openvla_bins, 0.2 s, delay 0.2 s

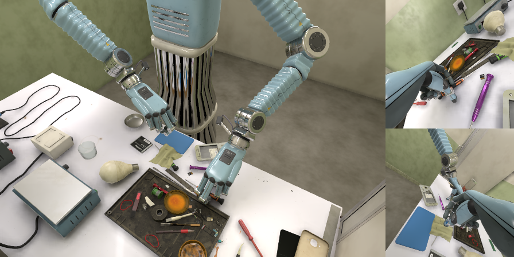R -99 -4 794, -1 70 72, 75 48 -45, 3, tips 16 75 126, 26 94 128, 7 93 128, -9 63 71, -21 61 63. L 56 188 738, -1 69 72, 58 -58 57, 34, tips 17 -64 127, 26 -114 127, 7 -115 127, -9 -63 71, -21 -60 63. Camera 679, 2 -69 -72

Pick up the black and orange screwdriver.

128 128 128 128 128 128 0 129 132 126 126 123 126 127 123 125 128 128 125 128 128 125 128 128 128 128 128 128 81 128 128 128 128 128 128 128 128 128 128 128 128 128 128 128
